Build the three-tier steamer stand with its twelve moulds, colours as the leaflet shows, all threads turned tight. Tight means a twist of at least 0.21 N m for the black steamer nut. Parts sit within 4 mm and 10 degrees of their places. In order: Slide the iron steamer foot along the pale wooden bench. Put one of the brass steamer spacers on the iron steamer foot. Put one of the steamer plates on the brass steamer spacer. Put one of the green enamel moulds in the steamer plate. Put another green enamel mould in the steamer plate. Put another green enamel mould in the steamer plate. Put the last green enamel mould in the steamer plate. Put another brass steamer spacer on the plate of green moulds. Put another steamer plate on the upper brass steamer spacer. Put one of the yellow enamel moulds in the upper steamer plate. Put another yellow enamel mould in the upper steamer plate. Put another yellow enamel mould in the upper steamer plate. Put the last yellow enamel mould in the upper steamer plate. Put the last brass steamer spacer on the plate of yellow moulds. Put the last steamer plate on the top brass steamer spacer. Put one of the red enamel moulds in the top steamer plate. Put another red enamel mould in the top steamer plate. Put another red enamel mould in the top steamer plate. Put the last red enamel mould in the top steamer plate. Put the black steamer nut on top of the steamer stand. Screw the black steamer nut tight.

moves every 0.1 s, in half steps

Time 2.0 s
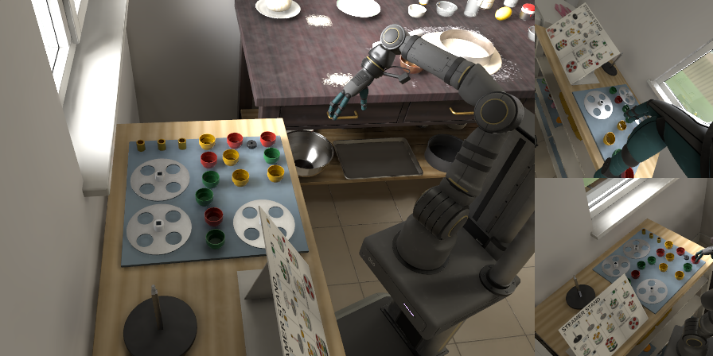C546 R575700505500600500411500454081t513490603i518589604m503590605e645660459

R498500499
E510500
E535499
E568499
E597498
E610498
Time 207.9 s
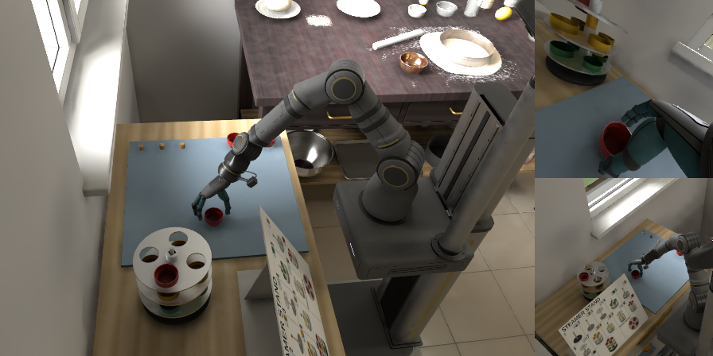C546 R486763462508597476404500472065t513500604i517577605m503578605e562662484

hold
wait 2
R500500500t500506500i500495500m500494500
R500502500t500511500i500490500m500489500
Rt500512500i500489500m500488500
R500504500t500501500i501500500m500499500
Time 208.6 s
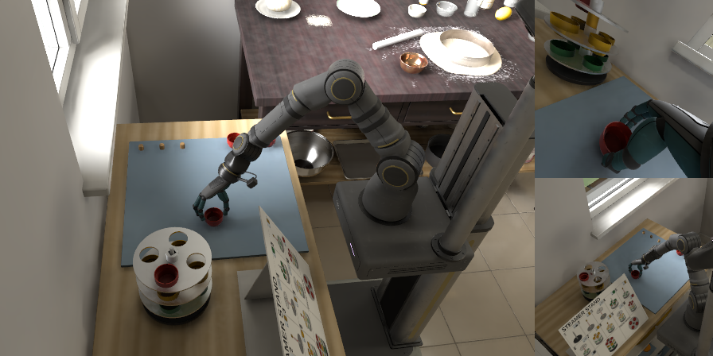C546 R486764462507597476404500472051t513507605i517571606m503570605e561662484

Rt500505500i500498500m500499500
R500504500t500511499i500495499m500498499
Rt501514498i500491499m500496499
R500496500
R498470500t501514498i500490499m500494499
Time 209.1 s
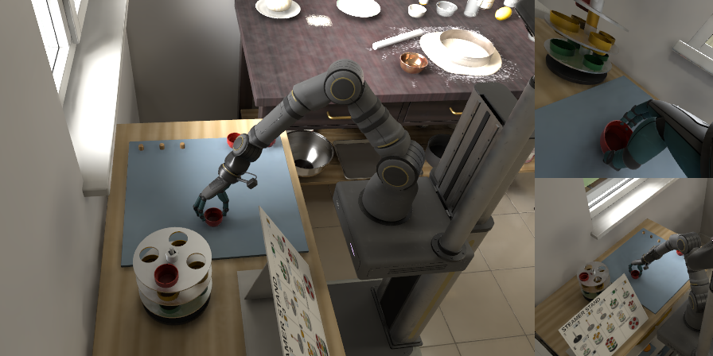C546 R486764462507597476404500472046t513511604i518569605m503569605e561663484

R498440496i499490499
R492406484
R488382470
R480368452
R476362438
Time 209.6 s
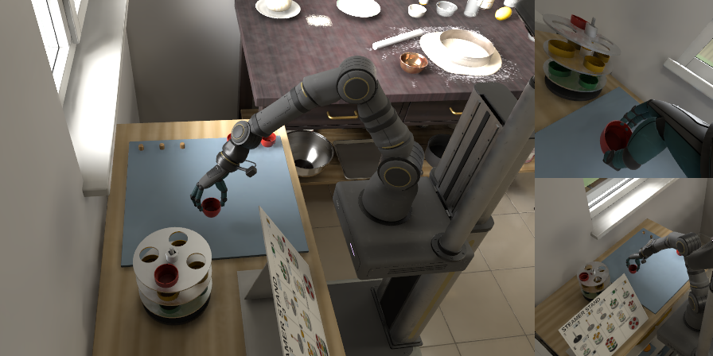C546 R485751460507597476404500472045t513511604i518569605m503568605e567655476

R472362426
R467366416
R463376406
R459388396
R455414386
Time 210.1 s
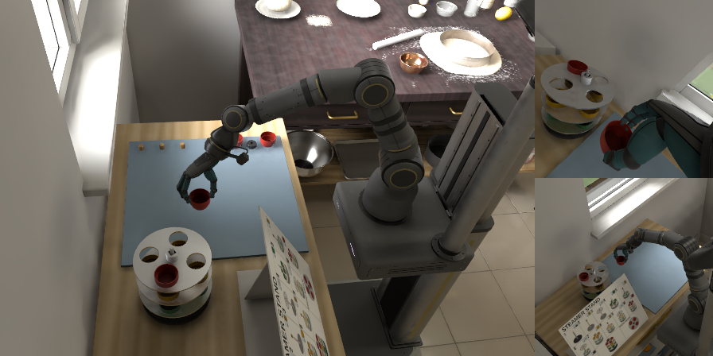C546 R479724443508597476404501472045t513511604i518569605m503568605e572651466

R453440380
R455470382
R459494392500500500500
R467514418
R478528444
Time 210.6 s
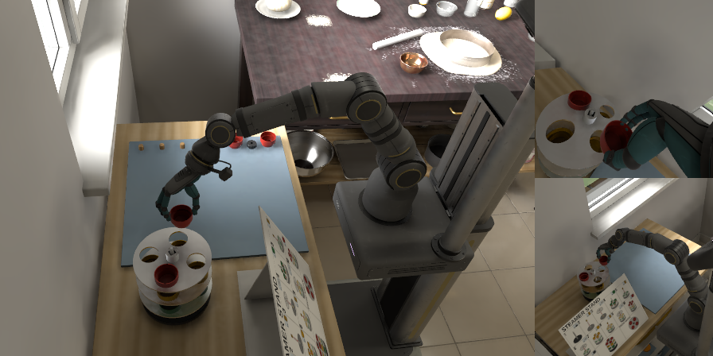C546 R470717422508597476404501472045t513511604i518569605m503568605e566656458

R488526468
hold
hold
Rt499514498
hold
